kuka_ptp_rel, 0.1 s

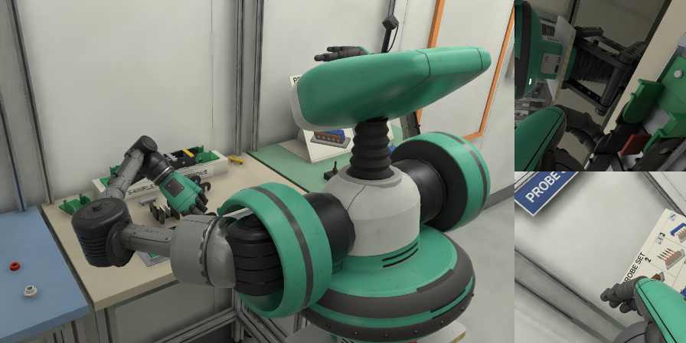R joints 48 42 11 140 32 -94 114, 476 -288 1298, 85 52 -10, 52 -86 -5, 96, tips 15 -12 123, 21 106 124, 4 106 125, -13 107 122, -28 104 102. L joints 85 35 -78 75 126 -103 -148, 469 93 926, -1 -54 -84, 100 -2 0, 48, tips 15 -15 124, 24 -78 126, 6 -78 125, -10 -43 56, -22 -41 51. Torso joints 231. Base. Camera -386 555 1562, 72 -53 -45, -58 -81 4

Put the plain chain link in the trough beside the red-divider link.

L: PTP_REL {A1 -0.39, A2 0.06, A3 -0.03, A4 0.06, A5 -0.28, A6 0.23, A7 -0.24}
L: GRIP(33.1)
